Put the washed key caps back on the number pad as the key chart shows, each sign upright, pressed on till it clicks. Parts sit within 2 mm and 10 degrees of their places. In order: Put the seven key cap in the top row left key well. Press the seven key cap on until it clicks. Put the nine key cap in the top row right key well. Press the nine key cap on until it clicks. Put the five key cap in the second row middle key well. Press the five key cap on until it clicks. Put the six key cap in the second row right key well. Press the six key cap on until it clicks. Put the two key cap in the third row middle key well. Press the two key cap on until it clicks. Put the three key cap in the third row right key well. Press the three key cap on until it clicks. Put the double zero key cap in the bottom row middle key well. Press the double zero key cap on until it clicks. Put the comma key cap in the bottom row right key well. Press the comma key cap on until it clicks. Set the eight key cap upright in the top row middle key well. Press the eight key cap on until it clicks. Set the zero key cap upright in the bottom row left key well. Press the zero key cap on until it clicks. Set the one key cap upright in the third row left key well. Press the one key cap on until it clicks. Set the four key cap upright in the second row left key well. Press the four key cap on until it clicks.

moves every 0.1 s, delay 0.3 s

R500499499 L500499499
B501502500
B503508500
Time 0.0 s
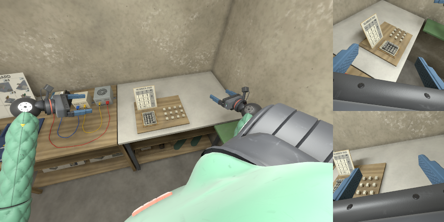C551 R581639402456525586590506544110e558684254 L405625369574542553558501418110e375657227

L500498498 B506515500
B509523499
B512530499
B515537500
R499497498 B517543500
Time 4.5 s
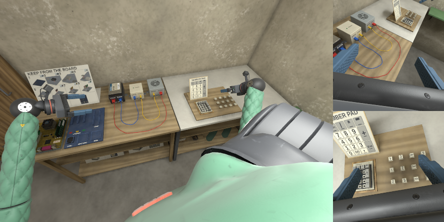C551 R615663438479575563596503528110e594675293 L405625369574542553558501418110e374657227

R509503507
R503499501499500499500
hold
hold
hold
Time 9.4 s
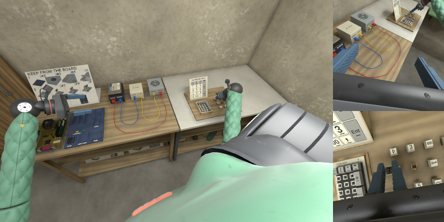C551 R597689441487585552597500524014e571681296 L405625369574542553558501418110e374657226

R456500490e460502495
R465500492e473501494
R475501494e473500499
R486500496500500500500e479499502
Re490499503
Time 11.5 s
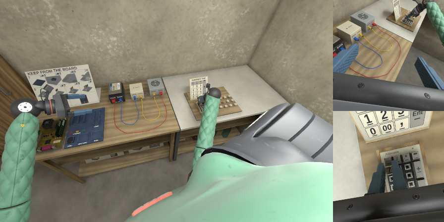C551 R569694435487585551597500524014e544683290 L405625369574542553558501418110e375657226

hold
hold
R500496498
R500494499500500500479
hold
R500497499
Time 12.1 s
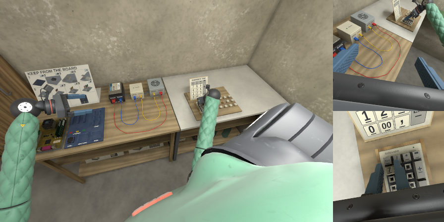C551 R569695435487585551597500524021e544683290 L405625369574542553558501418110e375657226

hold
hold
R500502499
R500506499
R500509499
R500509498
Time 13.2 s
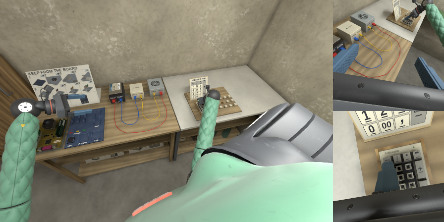C551 R570696436488584553597499524000e543683290 L405626369574542553558501418110e376657227

R502490499498500500528e504500507
R511485500499500500500e508499510
R523485500e513498511
R540489500e523498512
R552492501e530497513
R559496501e534496514
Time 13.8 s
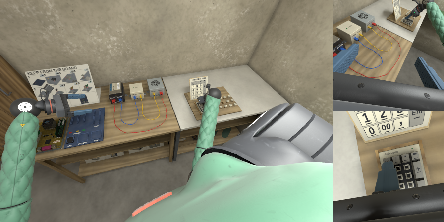C551 R572692435488585551597500524014e547683291 L405625369574542553558501418110e375657226

R558498502e533495513
R559498502e534495513
R558497502501500500500e534494513
R557498501e533493513
R557498501e533491513
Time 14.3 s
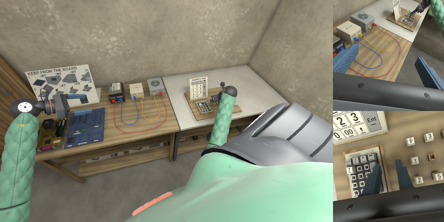C551 R600690437487585551597500524028e564681297 L405625369574542553558501418110e375657227

R554500501e531490513
R551503501e529490512
R541507501
R530507500
R515504499
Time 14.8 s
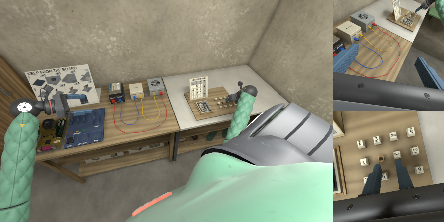C551 R629691438487585552597500524028e581677302 L405625369574542553558501418110e375657226

R505499499
hold
hold
R500506499
R500512499
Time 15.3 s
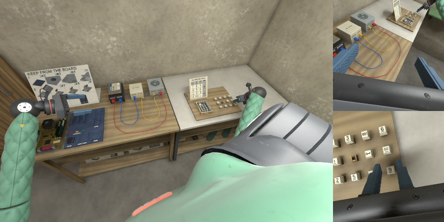C551 R639694438487585552597500524028e585676303 L404625369574542553558501418110e374657226

R500511499
R500505499
hold
hold
R500498498500500500482
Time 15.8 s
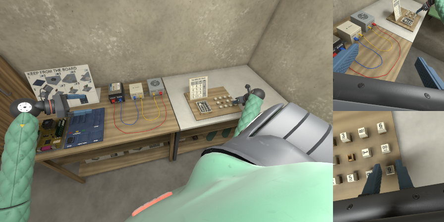C551 R640698439487585552597500524028e584676303 L405625369574542553558501418110e374657226

hold
hold
hold
R500497499
R500492499501500500495
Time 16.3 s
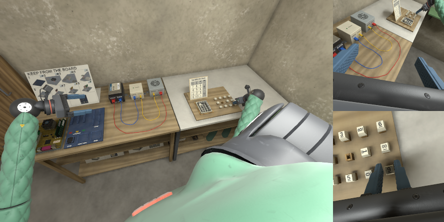C551 R640699438487585552597500524014e584676303 L405625369574542553558501418110e374657226

R498485499
R492480499
R483478499
R468482498e487504499
R455487497e479506496
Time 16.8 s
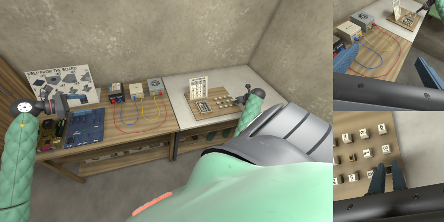C551 R638694439487584552597500524014e583676303 L405625369574542553558501418110e374657226

R449493497e473507495
R448496498e470507496
R449498498e470506496
R448498498e469506496
R449498498e469505496
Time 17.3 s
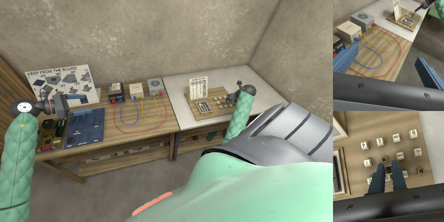C551 R617689438488584552597500524014e572679300 L405625369574542553558501418110e375657226

R450499497e470504496
R449499497e470503496
R453500497e472502496
R464500498e478501498
R474501498
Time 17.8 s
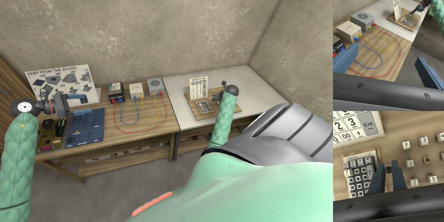C551 R590689437487584552597500524014e557682296 L405625369574542553558501418110e375657226

R487500499
R495500499
hold
hold
R500505498
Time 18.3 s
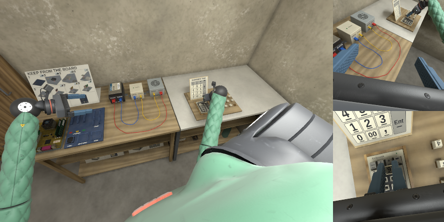C551 R578690437487584552597500524014e550683294 L405625369574542553558501418110e375657226

R500511497
R500511497
R500507498500500500510
R500503499500500500507
hold
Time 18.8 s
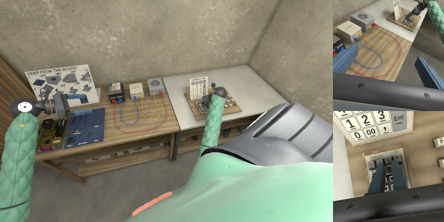C551 R578694437487584552597500524014e549683293 L405625369574542553558501418110e375657226

hold
hold
R500496499
R500494500500500500479
R500494500
hold
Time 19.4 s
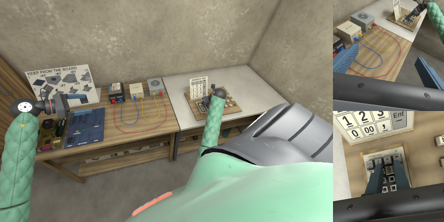C551 R578695437487584552597500524021e549683292 L405625369574542553558501418110e375657226

hold
R500499498
R500502498
R500506498
R499508499e501500500
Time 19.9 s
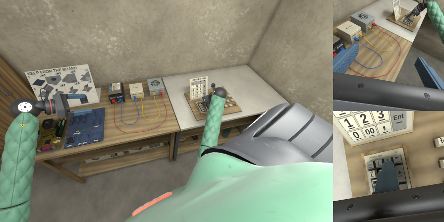C551 R579694437487584552597500524000e549683293 L405625369574542553558501418110e375657226

R499510498
hold
R499510499
hold
hold
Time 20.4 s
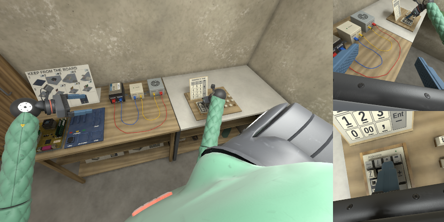C551 R579696438487584553597499524000e550683293 L405625369574542553558501418110e375657227

R499499499
R501490499498500500528
R509485499
R521485496
R535489494e523497507
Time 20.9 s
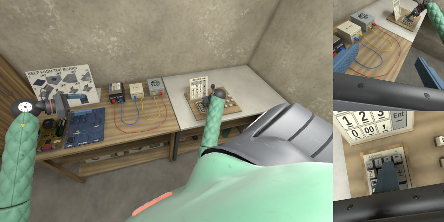C551 R578694438488584552597500524000e549683293 L405625369574542553558501418110e375657227

R546492493e530497507
R552496494499500500500e531496508
R551499495e529496508
R549501496e528495507
R546504495e526496505
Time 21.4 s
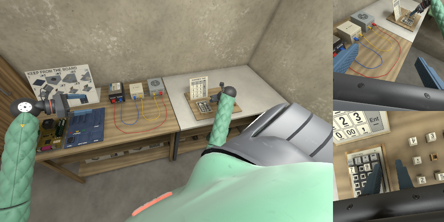C551 R597690436488585551597500524028e561682295 L405625369574542553558501418110e375657227

R536506495
R526507495
R514504497
hold
R500498499
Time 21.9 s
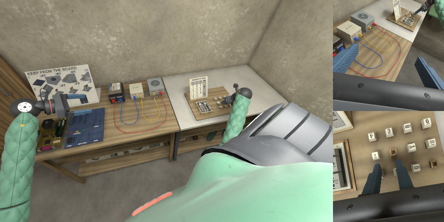C551 R619694434487585551597500524028e573680296 L405625369574542553558501418110e374657226

hold
R500499499
R500505499
R500510498
R500510498
R500506498
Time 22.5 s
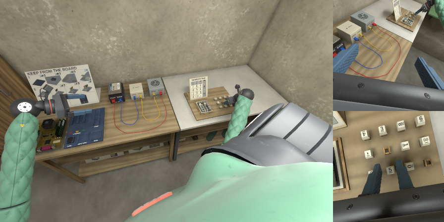C551 R619696434488585551597500524028e573680296 L405625369574542553558501418110e375657226

R500502499
hold
hold
R499498499500500500482
hold
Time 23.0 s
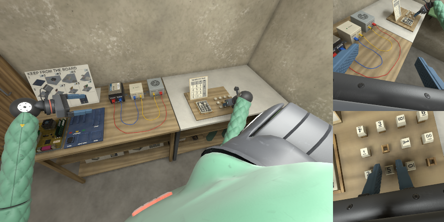C551 R620699434488585551597500524028e572680295 L405625369574542553558501418110e375657226

hold
R500498498
R500497498
R500492498
R499486499500500500495
R492480499
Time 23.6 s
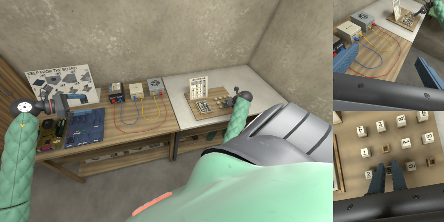C551 R619699434488585551597500524014e572680295 L405625369574542553558501418110e375657226

R481478498e495500503
R464482497
R450487496
R444493496
R442497496e468504494
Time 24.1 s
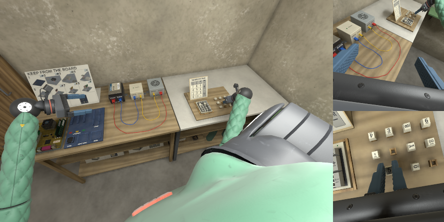C551 R611690433488585551597500524014e569681295 L405625369574542553558501418110e374657226

R444499496e470503493
R449500496e471502494
R459500497
R471501497
R484500498
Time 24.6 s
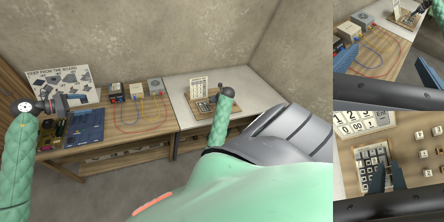C551 R583689432488585551597500524014e553683290 L405625369574542553558501418110e375657227

hold
hold
hold
R500505499
R500512499
R500512499
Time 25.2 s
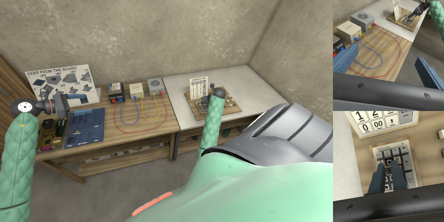C551 R575690432488585551597500524014e548683289 L405625369574542553558501418110e375657227

R500508499500500500510
R500502499500500500507
R500500498
hold
R500498499
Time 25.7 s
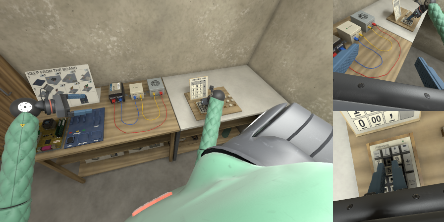C551 R575695432488585551597500524024e547684288 L405625369574542553558501418110e375657227

R500495499
R500494499500500500479e503499504
R500495499
hold
hold
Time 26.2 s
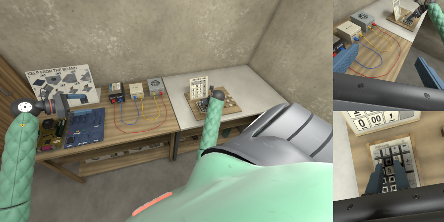C551 R575694432488585551597500524000e547684288 L405625369574542553558501418110e375657227

hold
R500502498
R500506498
R500509498
R500510499
R500510499
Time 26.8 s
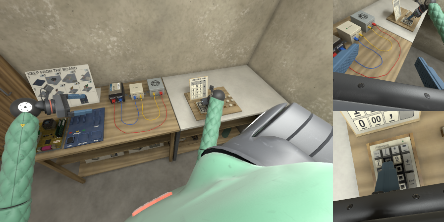C551 R575695432488585551597500524000e548684287 L405625369574542553558501418110e375657227

hold
R500510499
hold
R500508499
R500499499
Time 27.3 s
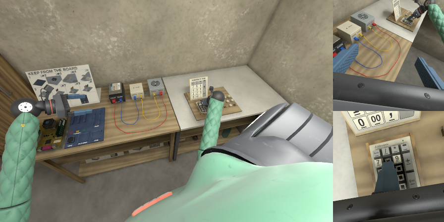C551 R575696432488585552597499524000e548684288 L405625369574542553558501418110e375657228

R501490500499500500528
R509485504e508498512
R520485508e515497517
R534489514e522496524
R544493519e526494529
R548496523501500501500e530492531
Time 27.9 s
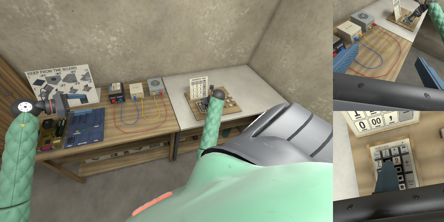C551 R577692433488585551597500524014e551683290 L405625369574542553558501418110e375657226

R548498523e529491529
R549498523501500500500e530490529
R549497522e530488529
R549497522501500500500e530486529
R548498522e528485529
